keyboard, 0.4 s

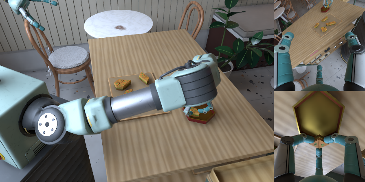R 239 693 660, 0 100 1, 24 1 -97, 29, tips 0 -23 132, 20 10 132, -20 10 132. L -408 414 956, 80 58 -13, -7 -12 -99, 142, tips 0 82 147, 71 -41 147, -71 -41 147. Base. Camera 738, 0 66 75, 100 0 0

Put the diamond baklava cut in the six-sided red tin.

R> f7 w2 j1 x15
